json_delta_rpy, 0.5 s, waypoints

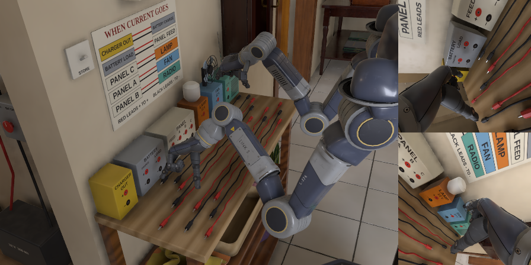R 568 -224 200, 14 -46 -88, 99 2 14, 72, tips 15 -12 123, 15 105 124, 6 43 75, -10 40 66, -21 39 59. L 543 227 87, 0 55 -84, -100 0 0, 72, tips 15 12 123, 15 -105 124, 6 -44 74, -10 -40 66, -21 -39 60. Base. Camera 61 919 757, 43 -74 -52, -88 -46 -7

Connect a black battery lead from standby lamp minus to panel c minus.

{"right": {"position": {"x": -23.9, "y": -161.0, "z": -113.0}, "rotation": {"roll": -5.9, "pitch": 8.0, "yaw": -1.0}, "thumb": {"thumb_x": -0.2, "thumb_y": 0.4, "thumb_z": 0.1}, "index": {"index_x": -0.1, "index_y": 0.2, "index_z": 0.5}, "middle": {"middle_x": -0.3, "middle_y": 0.4, "middle_z": 0.1}, "ring": {"ring_x": 0.0, "ring_y": 0.1, "ring_z": -0.3}, "little": {"little_x": 0.4, "little_y": 0.1, "little_z": 0.2}}, "left": {"position": {"x": -0.1, "y": -0.3, "z": 0.0}, "thumb": {"thumb_x": -0.1, "thumb_y": -0.3, "thumb_z": 0.1}, "index": {"index_x": 0.4, "index_y": -0.2, "index_z": 0.5}, "middle": {"middle_x": 0.0, "middle_y": 0.0, "middle_z": -0.1}, "ring": {"ring_x": 0.0, "ring_y": 0.0, "ring_z": 0.4}, "little": {"little_x": 0.2, "little_y": 0.0, "little_z": -0.1}}, "base": {"forward": 0.0, "left": -0.1, "turn_left": 0.0}}
